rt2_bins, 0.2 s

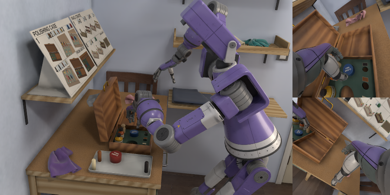R 310 -454 232, 0 0 -100, 100 0 0, 96, tips 15 -12 123, 21 106 124, 4 106 125, -13 107 122. L 462 -139 93, 0 0 -100, -53 85 0, 56, tips 15 -11 124, 24 -82 125, 6 -82 125, -10 -41 66. Base. Camera 367 1209 826, 3 -92 -39, -100 -5 5

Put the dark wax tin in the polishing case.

0 128 128 128 128 128 128 0 128 128 128 128 128 128 128 128 128 128 128 128 130 141 138 128 128 128 95 128 130 128 128 127 128 128 126 128 128 128 128 128 128 128
